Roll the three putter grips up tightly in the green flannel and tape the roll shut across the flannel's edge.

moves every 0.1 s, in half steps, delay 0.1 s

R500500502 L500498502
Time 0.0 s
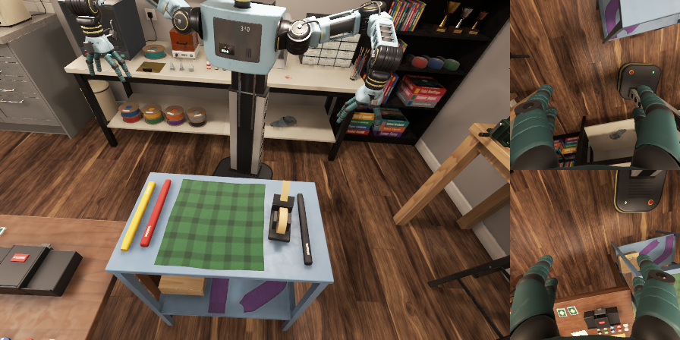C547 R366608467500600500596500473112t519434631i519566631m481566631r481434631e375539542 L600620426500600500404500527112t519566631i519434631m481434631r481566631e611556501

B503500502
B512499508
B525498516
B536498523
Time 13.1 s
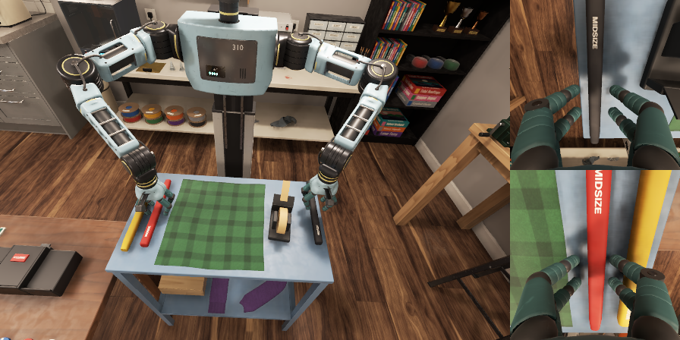C547 R426672359500600500400500501040t519471632i519528632m481528632r481471631e379585410 L561664364500600500400500504040t519528631i519472631m481472631r481528631e599579424

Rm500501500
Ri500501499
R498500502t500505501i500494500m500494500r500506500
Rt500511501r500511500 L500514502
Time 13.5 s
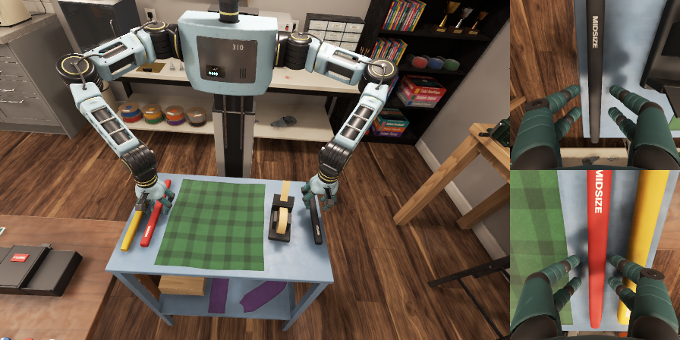C547 R426672359500600500400500501040t519472631i519528632m481528632r481471631e379585410 L561664364500600500400500504040t519528631i519472631m481472631r481528631e599579424

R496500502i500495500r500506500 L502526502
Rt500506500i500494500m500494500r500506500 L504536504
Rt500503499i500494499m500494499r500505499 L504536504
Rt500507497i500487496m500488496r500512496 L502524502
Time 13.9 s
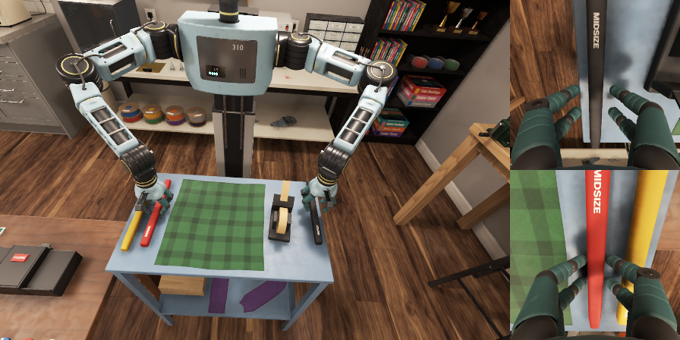C547 R426672359500600500400500501025t519482632i519522631m481521632r481479631e378585411 L562668364500600500400500504040t519528631i519472631m481472631r481528631e598580423

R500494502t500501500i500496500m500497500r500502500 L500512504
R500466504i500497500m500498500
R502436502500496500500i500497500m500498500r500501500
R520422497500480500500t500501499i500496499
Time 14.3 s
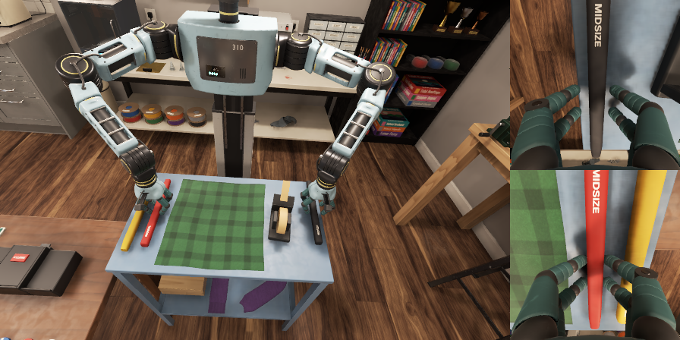C547 R426670359500600500400500501022t519481632i519520632m481519632r481481631e378584411 L562671364500600500400500504040t519528631i519472631m481472631r481528631e598581423

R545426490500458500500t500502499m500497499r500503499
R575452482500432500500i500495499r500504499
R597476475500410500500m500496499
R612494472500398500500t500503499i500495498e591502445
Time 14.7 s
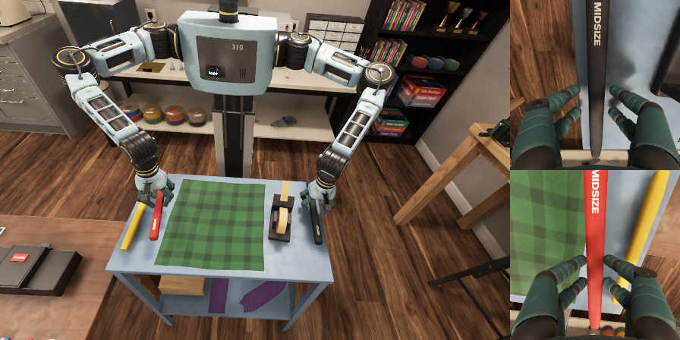C547 R432658357500600499402500479022t519481631i519519632m481519632r481481631e380579409 L562671364500600500400500504040t519528631i519472631m481472631r481528631e598581423

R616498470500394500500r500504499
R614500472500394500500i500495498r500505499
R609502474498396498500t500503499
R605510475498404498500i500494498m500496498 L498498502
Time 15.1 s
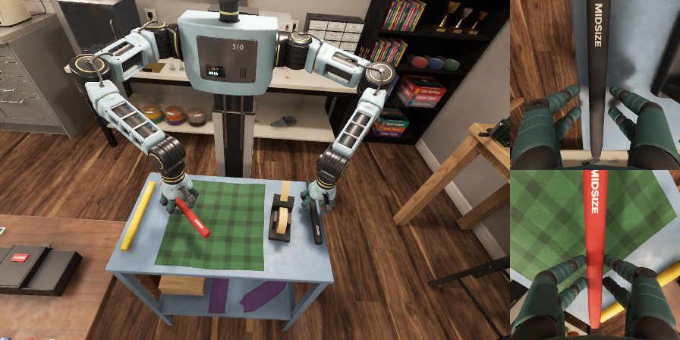C547 R453658352499600500434500425022t519481631i519519631m481519632r481481631e397580399 L562671364500600500400500504040t519528631i519472631m481472631r481528631e598581423

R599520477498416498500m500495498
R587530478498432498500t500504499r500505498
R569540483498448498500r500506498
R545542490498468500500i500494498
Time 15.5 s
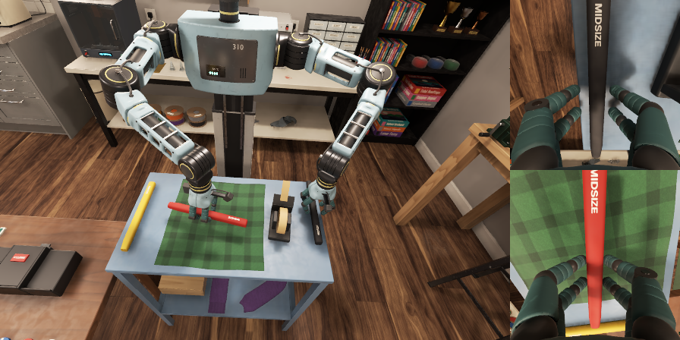C547 R471661347500600501482501402021t519481631i519519631m481518631r481481632e415584396 L562671364500600500400500504040t519528631i519472631m481472631r481528631e598581423

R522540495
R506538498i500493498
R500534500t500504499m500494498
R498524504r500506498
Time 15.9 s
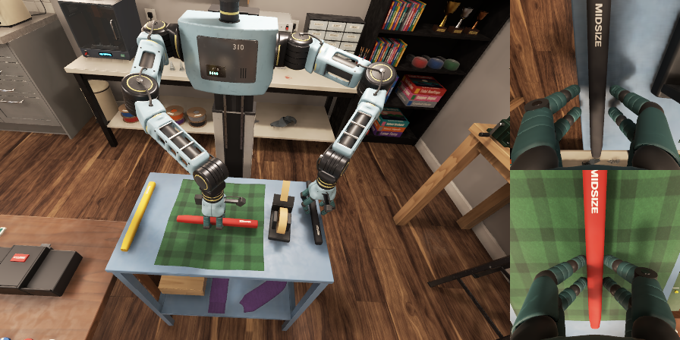C547 R477668345500600500496500400021t519482631i519519631m481518631r481481631e425589396 L562671364500600500400500504040t519528631i519472631m481472631r481528631e598581423

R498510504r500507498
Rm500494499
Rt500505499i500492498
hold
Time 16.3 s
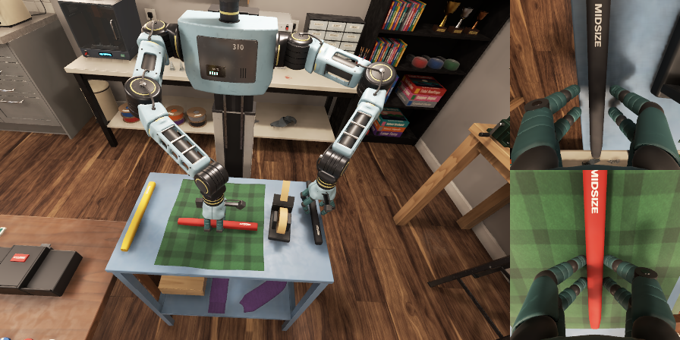C547 R477671345500600500496500400021t519482631i519519631m481518631r481482631e425591397 L562671364500600500400500504040t519528631i519472631m481472631r481528631e598581423

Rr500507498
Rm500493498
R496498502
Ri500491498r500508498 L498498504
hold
